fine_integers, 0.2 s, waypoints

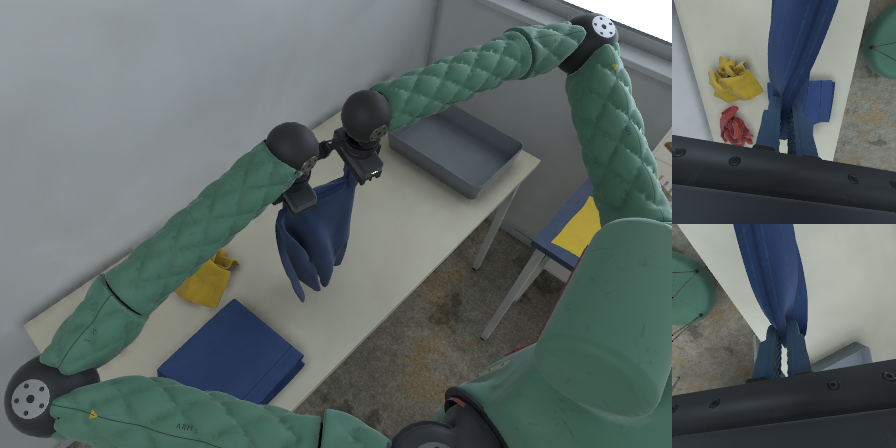R 620 49 491, 21 1 -98, 98 5 21, 8. L 614 195 489, 21 1 -98, -98 -5 -21, 9. Base. Camera 70 391 1219, 51 -29 -81, -49 -87 -1
62035,4855,49103,20645,21616,2244,782,61380,19511,48910,-21598,20586,-2162,903,0,0,0

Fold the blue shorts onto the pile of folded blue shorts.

61626,5335,49287,20587,21544,2187,625,60929,20120,49185,-21587,20557,-2257,533,-4529,2739,1067
